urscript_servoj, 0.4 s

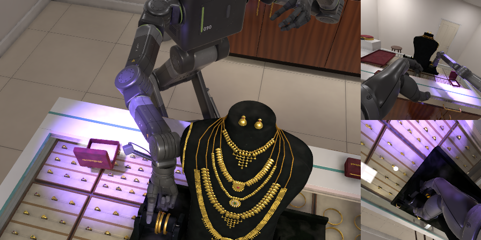R joints 78 44 -55 42 52 -84 -142, 621 -575 90, 59 -59 -55, -39 39 -84, 38, tips 15 20 124, 24 72 125, 6 73 125, -9 40 61, -21 40 55. L joints 57 53 -18 136 -87 62 -111, 319 73 339, -16 -83 -54, -92 33 -24, 66, tips 15 -6 124, 24 -87 126, 7 -87 125, -10 -40 66, -21 -39 60. Torso joints 328. Camera 1152 -802 1111, -58 35 -73, 51 86 1
servoj([1.3575, 0.7623, -0.9574, 0.7403, 0.9046, -1.4642, -2.4780]) # right
rq_move(155) # right
set_thumb([0.015, 0.020, 0.124]) # right
set_index([0.024, 0.072, 0.125]) # right
set_middle([0.006, 0.073, 0.125]) # right
set_ring([-0.009, 0.040, 0.061]) # right
set_little([-0.021, 0.040, 0.055]) # right
servoj([0.9992, 0.9168, -0.3130, 2.3699, -1.5103, 1.0869, -1.9313]) # left
rq_move(80) # left
set_thumb([0.015, -0.006, 0.124]) # left
set_index([0.024, -0.087, 0.126]) # left
set_middle([0.007, -0.087, 0.125]) # left
set_ring([-0.010, -0.040, 0.066]) # left
set_little([-0.021, -0.039, 0.060]) # left
set_torso([0.328])

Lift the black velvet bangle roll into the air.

servoj([1.3637, 0.7619, -0.9572, 0.7393, 0.9040, -1.4696, -2.4799]) # right
rq_move(193) # right
set_thumb([0.018, 0.050, 0.115]) # right
set_index([0.022, 0.057, 0.121]) # right
set_middle([0.005, 0.057, 0.120]) # right
set_ring([-0.010, 0.041, 0.057]) # right
set_little([-0.021, 0.041, 0.052]) # right
rq_move(79) # left
set_middle([0.006, -0.087, 0.125]) # left
set_little([-0.021, -0.039, 0.059]) # left
